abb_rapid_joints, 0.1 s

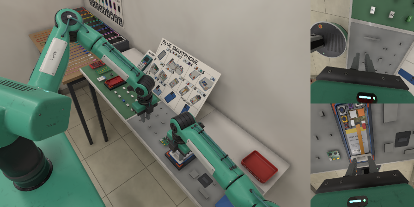R joints 83 23 -88 107 84 -91 83, 504 -17 50, -1 0 -100, 2 -100 0, 34. L joints -55 142 41 118 105 -57 -26, 503 220 65, -1 0 -100, 100 2 -1, 17. Torso joints 605. Base. Camera 138 -329 839, 43 55 -71, 80 -61 1
T_ROB_R: MoveAbsJ [82.8,22.5,-88.1,107.0,83.6,-90.9,83.4], vmax, fine, tool0;
T_ROB_R: g_MoveTo 34.3;
T_ROB_L: MoveAbsJ [-55.0,141.6,41.1,117.9,105.3,-57.1,-25.9], vmax, fine, tool0;
T_ROB_L: g_MoveTo 17.5;
Set_torso [604.8];
Set_base [0.0,0.0,0.0];

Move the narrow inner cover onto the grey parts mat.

T_ROB_R: MoveAbsJ [82.8,22.0,-88.1,106.8,83.5,-90.8,83.6], vmax, fine, tool0;
